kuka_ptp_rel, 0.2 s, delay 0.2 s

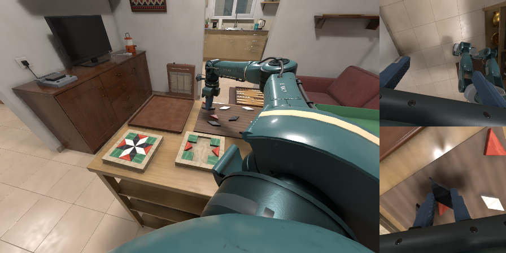R joints 106 76 -120 60 -79 79 -27, 423 -635 65, 2 0 -100, 15 -99 1, 28. L joints 24 121 11 108 132 -112 22, 261 402 379, 0 0 -100, 0 -100 0, 110. Torso joints 371. Base. Head -50 40. Camera 84 -65 468, 49 -59 -64, -77 -64 0

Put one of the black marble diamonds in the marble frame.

R: PTP_REL {A1 0.93, A2 4.45, A3 1.69, A4 12.47, A5 -3.36, A6 1.90, A7 5.83}
R: GRIP(19.8)
